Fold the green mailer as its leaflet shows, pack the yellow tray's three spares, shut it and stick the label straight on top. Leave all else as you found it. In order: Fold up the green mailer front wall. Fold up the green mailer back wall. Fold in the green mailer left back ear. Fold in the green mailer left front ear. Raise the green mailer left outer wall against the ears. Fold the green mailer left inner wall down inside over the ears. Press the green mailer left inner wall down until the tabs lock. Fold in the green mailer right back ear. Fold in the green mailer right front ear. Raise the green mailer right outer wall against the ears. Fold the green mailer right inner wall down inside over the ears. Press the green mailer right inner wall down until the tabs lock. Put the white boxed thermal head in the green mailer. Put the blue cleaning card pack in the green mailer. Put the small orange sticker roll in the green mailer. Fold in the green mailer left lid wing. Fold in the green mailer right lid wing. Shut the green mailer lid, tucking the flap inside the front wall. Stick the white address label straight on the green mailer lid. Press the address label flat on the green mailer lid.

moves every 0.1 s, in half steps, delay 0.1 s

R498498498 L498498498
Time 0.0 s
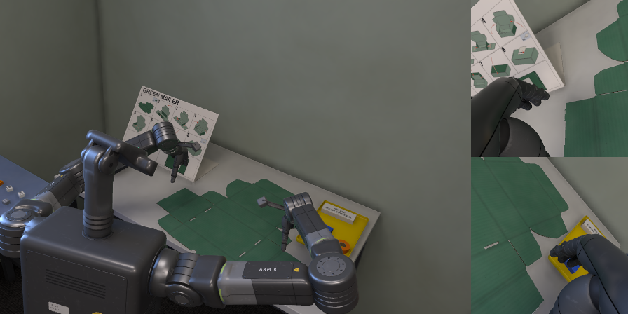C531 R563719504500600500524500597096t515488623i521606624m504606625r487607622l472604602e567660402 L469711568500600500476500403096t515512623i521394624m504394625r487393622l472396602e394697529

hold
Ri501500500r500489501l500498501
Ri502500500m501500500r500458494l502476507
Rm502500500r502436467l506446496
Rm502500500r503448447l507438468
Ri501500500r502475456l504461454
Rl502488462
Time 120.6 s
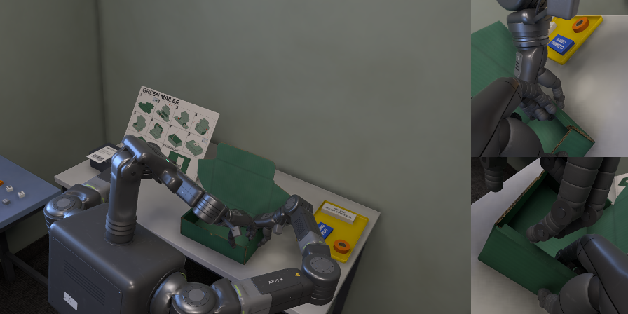C531 R543745519498600501413498550004t516540622i521559624m504560623r488564620l472560609e570691433 L528727503513599510424516437048t515485624i524421625m506422625r490460566l478461560e445683537

R494500500500502500500t500499500i499501500m500501500r500501500l500501500
R492500503t500498500i499502500m500502500r500503500l500502500
R492500503i500502500m500503500l500503500
R492500503t500498500i500503500m500503500r500504500l500503500
R492500503500502500500t500492500i500506500m500506500r500506500l500508500
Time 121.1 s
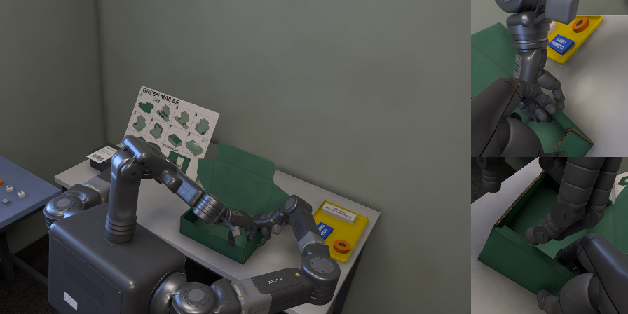C531 R542745520498600501414498550010t516537622i520561625m504562623r488565620l472562609e570691434 L528727503513599510424516437048t515485624i524421625m506422625r490460566l478461560e445683537

R492500503t500487501i500507500m500507501r500507501l500510500
R492500503t500487502i500506501r500504501
Rt500492502i501504501r500500501
R496498500m500502501r500499500
Rr500499500
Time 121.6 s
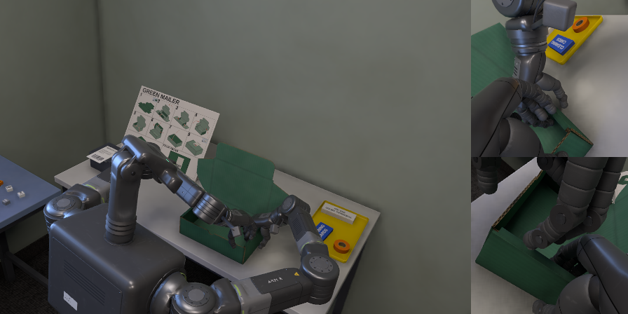C531 R541746521498600501414498551031t515523624i521569625m504570624r488572621l473573609e570692434 L528727503513599510424516437048t515485624i524421625m506422625r490460566l478461560e445683537

Ri500501500
hold
Rt500506500i500495500m500495500r500496500l500495500
R502496498
R504496496i500494500m500495500r500496500l500495500
R504496496t500505500i500494500m500495500r500496500l500495500
R502496496t499504500i500494500m500495500r500496500
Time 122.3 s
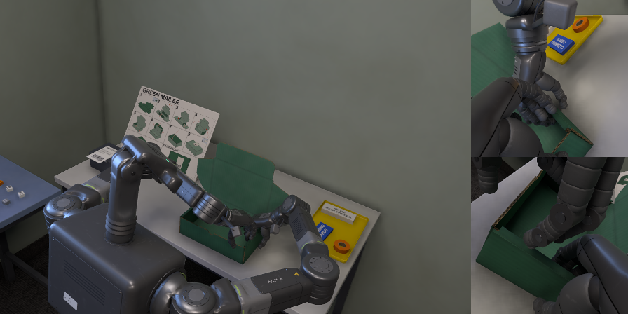C531 R542745520498600501414498551023t516528625i521565626m504566625r488567621l473568609e570692434 L528727503513599510424516437048t515485624i524421625m506422625r490460566l478461560e445683537

R502496496t499504500i500494500m500495500r500496500l500495500
R502496496t500505500i500494500m500495500r500496500l500496500
R502494496500498500500t500505500i500499500m500495500r500496500l500496500
Rt500505500m500495500r500496500l500496500
R500494498t500501500m500495500r500496500l500496500
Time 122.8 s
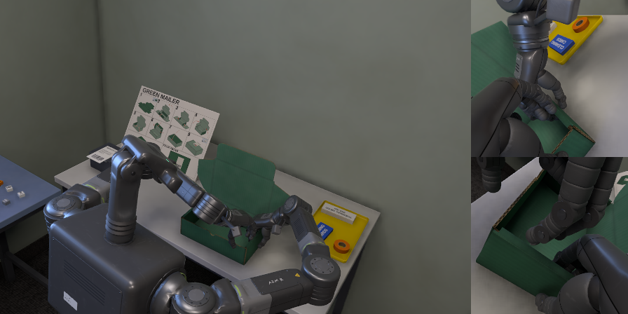C531 R543745520498600501414498551010t515534625i521558626m504559625r488562621l473562609e570692433 L528727503513599510424516437048t515485624i524421625m506422625r490460566l478461560e445683537

Rt501507498i500494499m500498499r500493500l500493500
R500494498t502518493i499488496m500496497r500493500
Rt503529487i499483494m500494496
Rt503531485i499485493m500493496r500496498l501498500
R498496500t503530486i499483493m501493497r500496498
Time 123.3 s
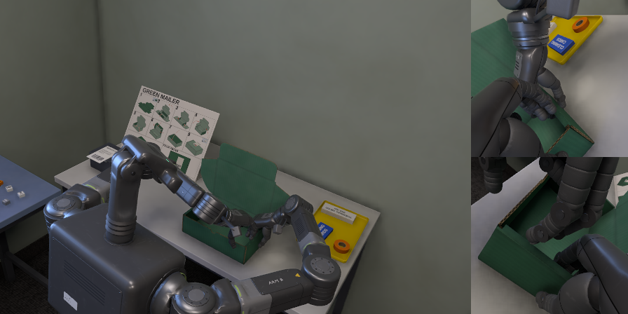C531 R543744519498600501414498550004t516537624i521556625m504556625r488555622l472554609e570691433 L528727503513599510424516437048t515485624i524421625m506422625r490460566l478461560e445683537

Rl500499500
hold
Rt501529486
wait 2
Rt500524490i497486494m500495498r501497499l500499500
R498500498t499520492i497488495m500496498
Rt499517494i497489496m499497499r501498499
Rt498515495i498490497l501499499
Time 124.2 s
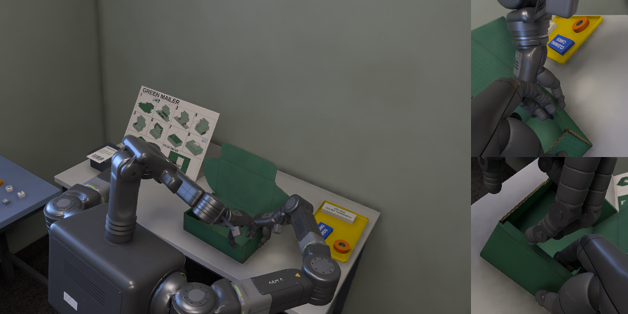C531 R543744519498600501414498550004t517537624i522556626m505556625r487554622l473553609e570691433 L528727503513599510424516437048t515485624i524421625m506422625r490460566l478461560e445683537

Rt498513495i499491497m500498499
Rt499512496i499492497r500499499
Rl500501500
Rt499511496m500499499 L494502500500506500500
Ri500493497 L486512501500516500500
Rt498510497m500499500r500499500 L482520501500518500500
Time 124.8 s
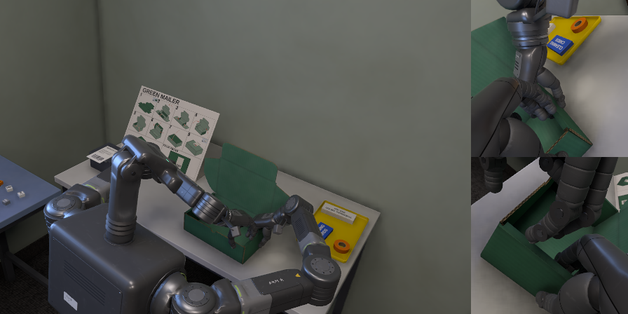C531 R543744519498600501414498550005t516536624i521556626m504556625r488555621l473554609e570691433 L528728503513599510422516439048t515485624i524421625m506422625r490460566l478461560e445683537

L488526501
L494524498
Ri499493498 L496522500500500500500i500501500
R498496500500498500500 L496524500
R498496500 L498522500
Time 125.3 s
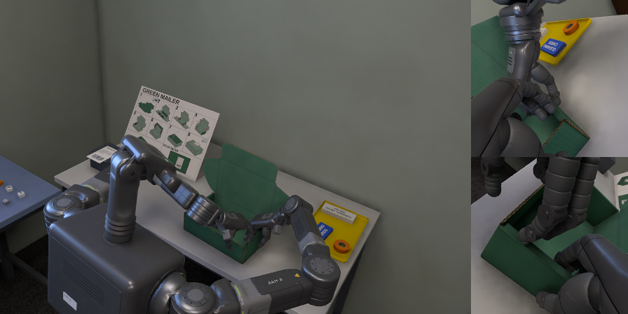C531 R543745519498600501414498550006t515536624i521557626m504556626r487555622l473554609e570692433 L526731503516598510419519445048t515485624i523421625m506422625r490460566l478461560e441686539

Li501502501
hold
Li501501502
hold
hold
Rt500508497i500495498 Li501501501
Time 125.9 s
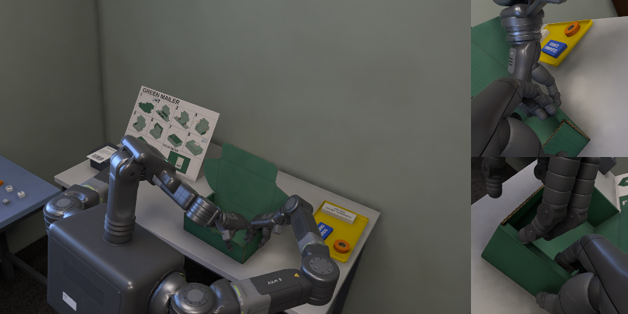C531 R543745519498600501413498550006t515536625i521557626m504556625r487555622l473554609e570692433 L526731503517598511419520445048t515485624i523422626m506422625r490460566l478461560e440686539

Rt500503499i500498499m500500499r500499500
Rt500499500i500501500m500501500r500501500
Rt500499500i500502500m500502500r500502500l500502500
Rt500499500i500502500m500503501r500503500l500503500
Rt500498500i500502500m500503500r500503500l500504500
Rt500495500i500506500m500506500r500507500l500507500 Li501501500
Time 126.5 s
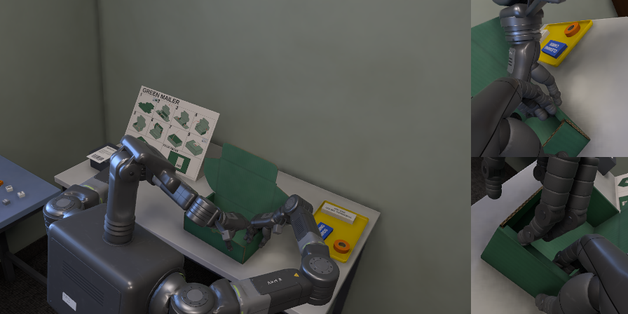C531 R543744519498600501413498550011t515533625i521559626m504559626r487557622l473556609e570692433 L526731503517598511419520445048t515485624i524422626m506422625r490460566l478461560e440686539

Rt500492500i500509500m500508500r500508500l499512500
Rt500494500m500507500r500509500l499511500
Ri500504500l500507500
hold
hold
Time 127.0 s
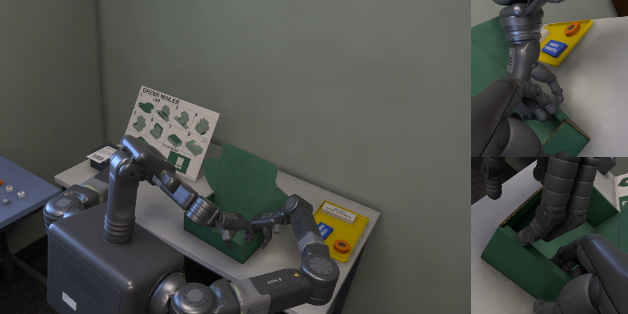C531 R543744519498600501413498550026t515526625i521567626m504567625r487567622l472569609e570692434 L526731503517598511419520445048t515485624i524422625m506422625r490460566l478461560e440686539

Rl500501500
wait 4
R502500498
Re502492500
Le506500498
hold
hold
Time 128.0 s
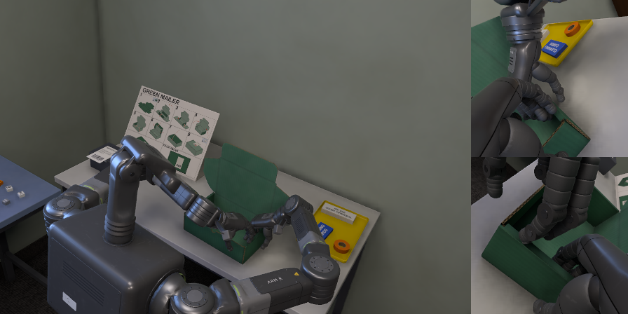C531 R543745519498600501413498550027t515526625i521567626m504567625r487568622l472570609e570691433 L526731503517598511419520445048t515485624i524422625m506422625r490460566l478461560e440686540

hold
R498462500500510500500 L492498505
R496424500500518500500 L485474513
R496404498500522500500 L474452526497498508500
R495412492500520500500 L462438533496496506500i499500500
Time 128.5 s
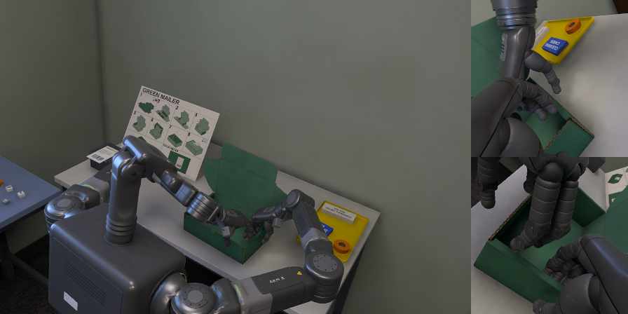C531 R544736519498600501417498556027t515526625i521567626m504567625r487568622l472570609e571687432 L525729505514598510418517445048t515485624i525422626m506422625r490460566l478461560e439684540

R499426486500518500500e506456475 L447444542495490508500e445466518
R501438482500518500500 L436454549493488509500e433466517
R508456477500522500500 L431468545493488509500e433478515
R514468473500526500500 L435482537495490508500
R526480468500530500500 L438492529496492506500
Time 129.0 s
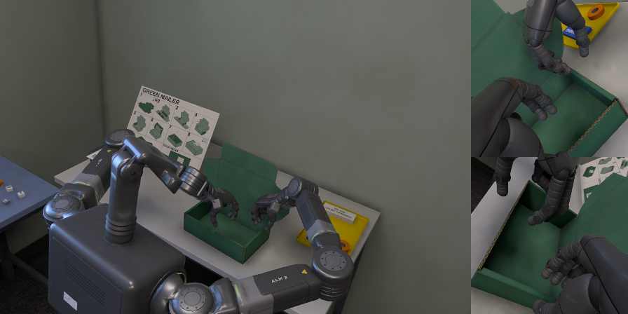C531 R544720515498600501429498570027t515526625i521567626m504567625r487568622l472570609e573677425 L510718515507600505422509438048t515485624i524422626m506422625r490460566l478461560e425677544

R530486468500530500500 L446494522498492504500
R522492478500520500500 L463496511
R509496489
R500500498
hold
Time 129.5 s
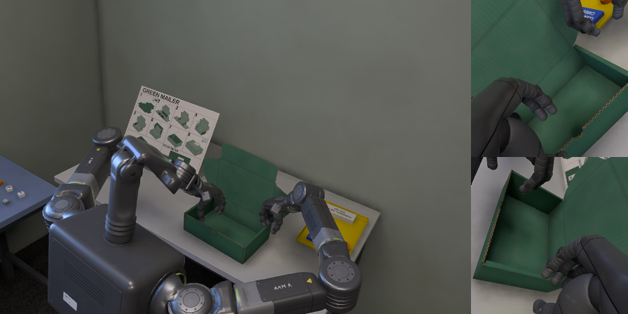C531 R549718510499600502441498581027t515526625i521567626m504567625r487568622l472570609e575675415 L501717519505600504425507434048t515485624i524422626m506422625r490460566l478461560e415677546

hold
hold
hold
R496498498
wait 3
R508492469500516500500 L463494519
R517488440500530500500 L429490538498500502500
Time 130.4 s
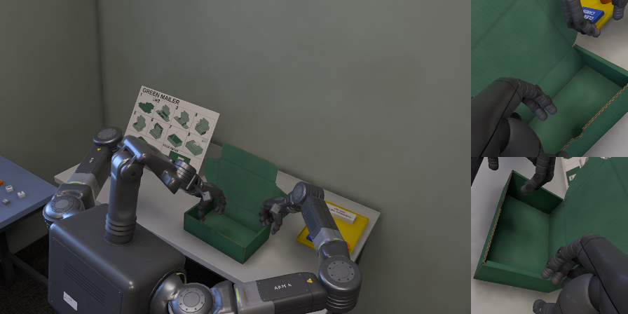C531 R549718510498600502441498581027t515526625i521567626m504567625r487568622l472570609e575675415 L502717519505600504425506434048t515485624i524422626m506422625r490460566l478461560e415677546

R524484422500538500500 L405486547498498502500e386502499
R522484424500538500500 L405486543e383502491
R524486424498540500500 L407488545498498502500e384504483
R524486426498540500500 L409488547
R524486424500540500500 L409488547498498502500
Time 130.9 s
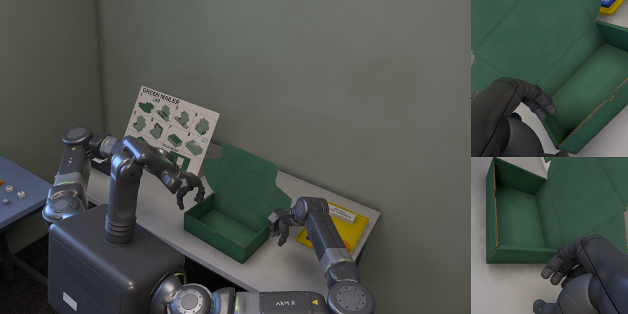C531 R555715494499600502468498595027t515526625i521567626m504567625r487568622l472570609e577674394 L481714529503600503425505434048t515485624i524422626m506422625r490460566l478461560e389678545

R524486424500540500500 L407488547498498502500
R524486422500540500500 L407488545498498502500
R524486424498540500500 L407486545498498502500
R524486424498540500500 L409488545
R524484426498540498500 L411488547498500502500
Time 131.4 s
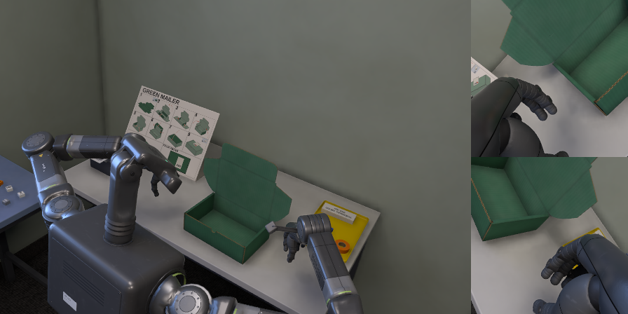C531 R561712475499600503502497600027t515526625i521567626m504567625r487568622l472570609e573677373 L458712541502600502426503432048t515485624i524422626m506422625r490460566l478461560e363682534

R524486424498540500500 L409488547498498502500
R524486424500538500500 L409486547498498502500
R526486424500538500500 L407488545498498504500
R525486428498536500500 L413488543
R515492455498524500500 L444492528
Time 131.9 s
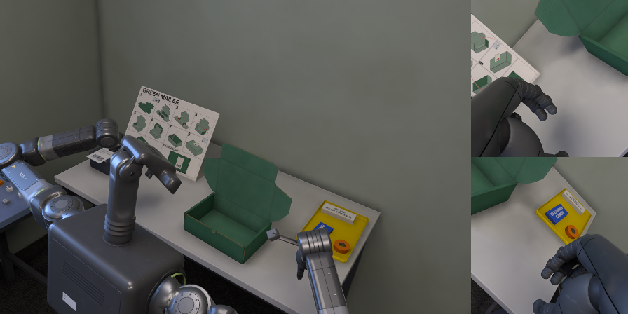C531 R567709458500600503532497595027t515526625i521567626m504567625r487568622l472570609e567683357 L438709552501600500427501432048t515485624i524422626m506422625r490460566l478461560e345685519

hold
R502500500
hold
hold
hold
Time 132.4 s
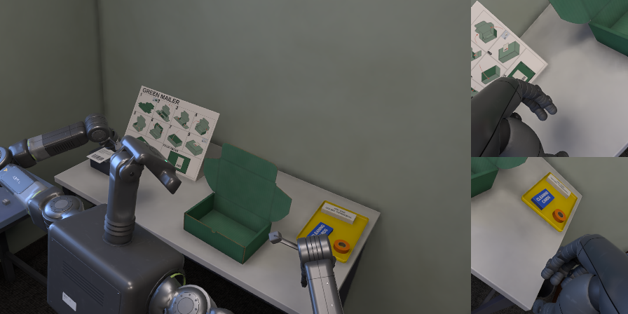C531 R569708450501600502545498589027t515526625i521567626m504567625r487568622l472570609e564685353 L429708556499600500427500431048t515485624i524422626m506422625r490460566l478461560e341685515

hold
R502498502 L502500500
hold
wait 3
Rt500497500i500505501m500502500r500499500
Rt500485502i501517502m500512502r501488493l502494499
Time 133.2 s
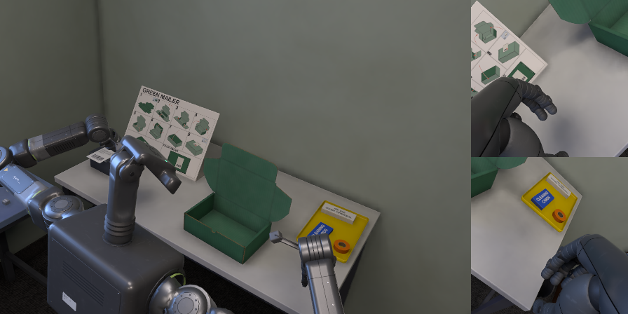C531 R570708450501600502545498589027t515526625i521567626m504567625r487568622l472570609e564685353 L429708556499600500427500431048t515485624i524422626m506422625r490460566l478461560e342685515

Rt500472501i502530501m501525502r502474475l505479489
Rt501470499i503531498m502532500r502473455l507469470
Rt501476496i502519497m502526498r502485456l505476460
Ri501510497m501516498r501497473l502490465
Rr500503490l500500482
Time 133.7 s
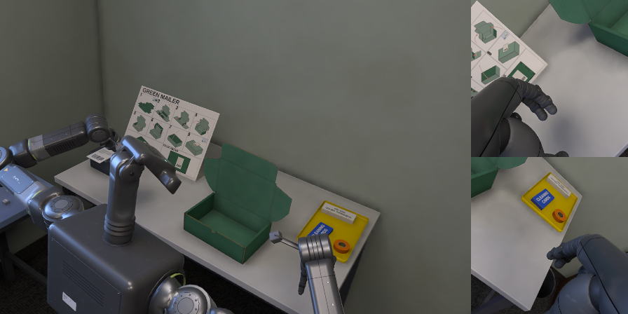C531 R570708450501600502545498589091t515494625i524602626m506599627r490538579l479539581e564685353 L429708556499600500427500431048t515485624i524422626m506422625r490460566l478461560e342685515

Rr500501496l500500494
Rr500501497l500500498
Rl500500498
B501499500
Rr500500499l501500498 B508494500
B521485500
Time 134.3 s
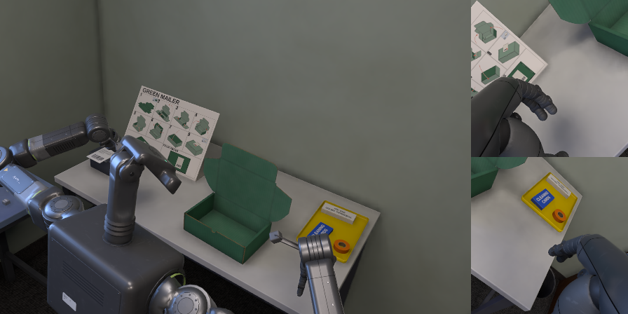C531 R570708450501600502545498589096t515488623i524606624m506606626r490540567l478539562e565685353 L429708556499600500427500431048t515485624i524422626m506422625r490460566l478461560e342685515

Rl500500498 B533475500
L516500505498500502500 B541469500
B544467500
B540471500
B530478500
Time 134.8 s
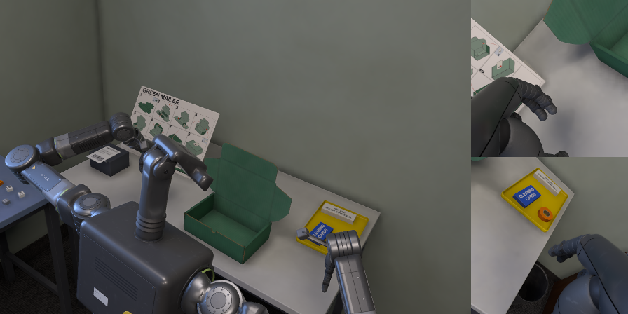C531 R590708456500600502545498589096t515488623i524606624m506606626r490540566l478539559e584685359 L450708562499600499427499431048t515485624i524422626m506422625r490460566l478461560e362685522

B516488500
L488498497
hold
hold
hold
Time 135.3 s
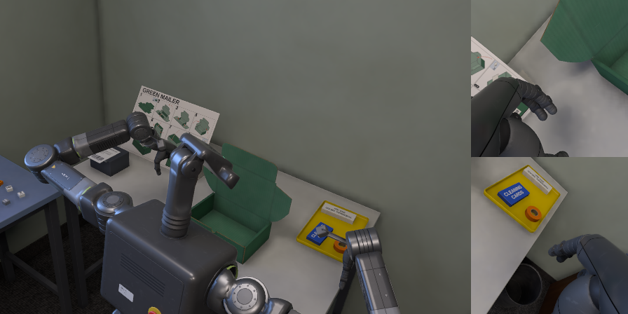C531 R599707459501600502545498589096t515488623i524606624m506606626r490540566l478539559e594685362 L458708565499600500427499431048t515485624i524422626m506422625r490460566l478461560e371685523

hold
hold
hold
hold
hold
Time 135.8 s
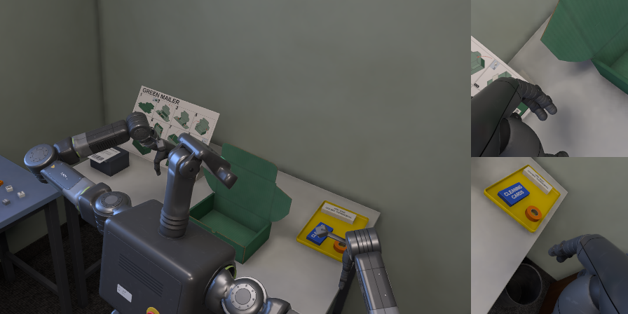C531 R599708459501600502545498589096t515488623i524606624m506606626r490540566l478539559e594685362 L459708565499600500427499431048t515485624i524422626m506422625r490460566l478461560e371685524

hold
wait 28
B500500501
B500499508
B500497522
B500496538
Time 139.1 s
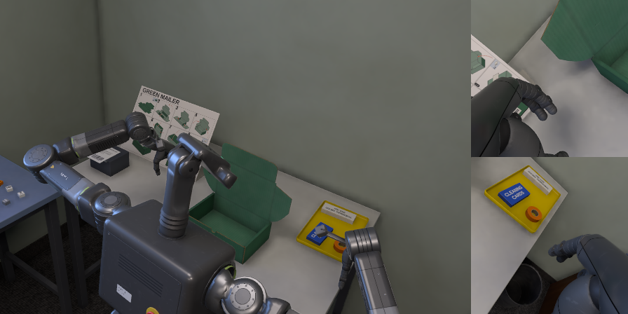C531 R599708460501600502545498589096t515488623i524606624m506606626r490540566l478539559e594685363 L457708565499600500428499431048t515485624i524422626m506422625r490460566l478461560e370685523

B500494553
B500493564
B500491572
B500491575
B500491574
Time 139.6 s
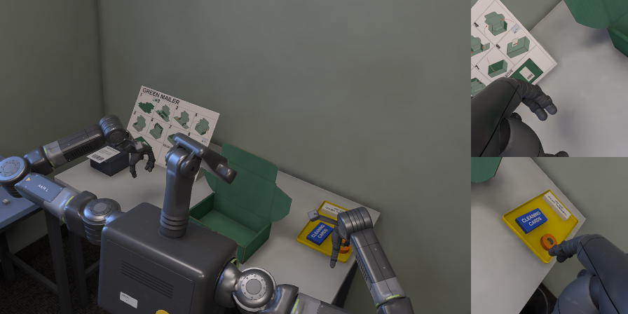C531 R593708481500600502527498596096t515488623i524606624m506606626r490540566l478539559e607685385 L435708558499600499442499418048t515485624i524422626m506422625r490460566l478461560e357685500

B500492570
B500493563
B500494551
B500496536
B500498520
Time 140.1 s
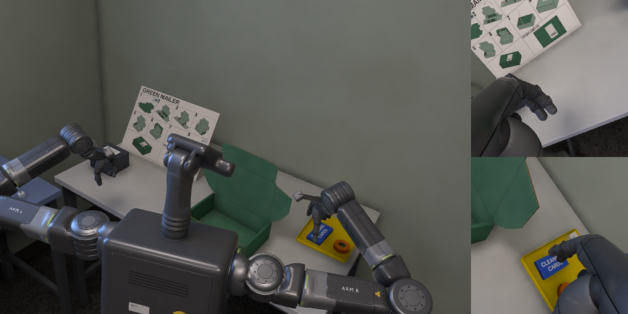C531 R581708506500600502504498600096t515488623i524606624m506606626r490540566l478539559e617685416 L409708543500600499463499407048t515485624i524422626m506422625r490460566l478461560e347685469

hold
hold
hold
hold
hold
